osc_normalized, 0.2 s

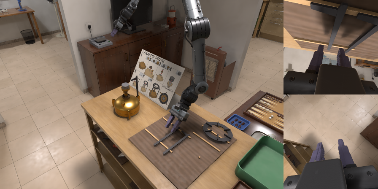R 412 -302 313, 64 -6 -76, -9 -100 0, 36. L 154 616 68, 56 31 -77, -50 87 -1, 34. Base. Camera 416 1341 854, -12 -80 -59, -99 16 -2

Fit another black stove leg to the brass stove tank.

[0.000, 0.000, 0.000, 0.000, 0.000, 0.000, 0.24, 0.000, -0.002, 0.000, 0.000, 0.000, 0.000, 0.27, 0.000, 0.000, 0.000]
